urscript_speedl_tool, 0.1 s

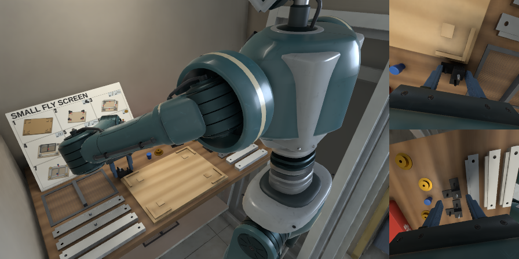R 99 589 896, 0 100 -1, 66 -1 -75, 54. L -300 637 715, 0 100 1, -78 1 -63, 54. Base. Camera 1479, -2 54 84, 100 4 0

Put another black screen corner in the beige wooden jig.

speedl(in_tool([0.000, 0.000, 0.000, 0.00, 0.00, 0.00]), a=5) # right
rq_move(129) # right
speedl(in_tool([0.000, 0.000, 0.000, 0.00, 0.00, 0.00]), a=5) # left
rq_move(182) # left
set_base([0.000, 0.000, 0.00])
